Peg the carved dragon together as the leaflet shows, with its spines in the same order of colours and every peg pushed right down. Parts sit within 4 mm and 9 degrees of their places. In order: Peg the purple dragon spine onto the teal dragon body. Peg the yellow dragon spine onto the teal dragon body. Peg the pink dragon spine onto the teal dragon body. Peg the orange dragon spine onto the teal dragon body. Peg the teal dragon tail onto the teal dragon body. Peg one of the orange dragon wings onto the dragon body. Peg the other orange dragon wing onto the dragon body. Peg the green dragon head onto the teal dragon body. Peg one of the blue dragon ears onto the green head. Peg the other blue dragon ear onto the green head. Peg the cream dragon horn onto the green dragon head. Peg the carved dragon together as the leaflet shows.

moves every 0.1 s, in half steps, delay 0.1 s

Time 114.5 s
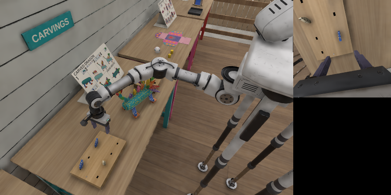C545 R438705386498600495409501541074e516635432

R476544457502498500500
R479534469
R484524476
R492518487
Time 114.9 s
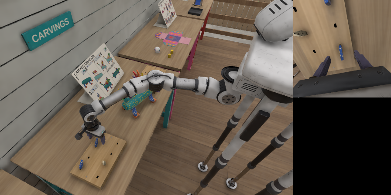C545 R433714378499600496408501540074e513641420

R497510494
R498506500
R500504500
hold
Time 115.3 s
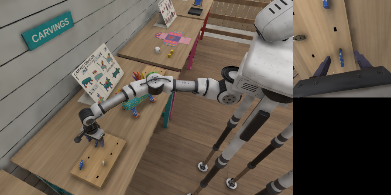C545 R433716377499600496408501540074e513642419

hold
hold
R502506500
R504510497
hold
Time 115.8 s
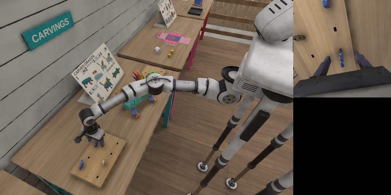C545 R433717377499600496408501540074e513643420

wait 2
R500500502500500500460
R500500500500500500460
R500500500500500500460
hold
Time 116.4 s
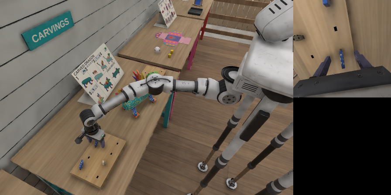C545 R433717377499600496408501540071e513643420

R500500500500500500460
R500500500500500500460
R500500500500500500465
hold
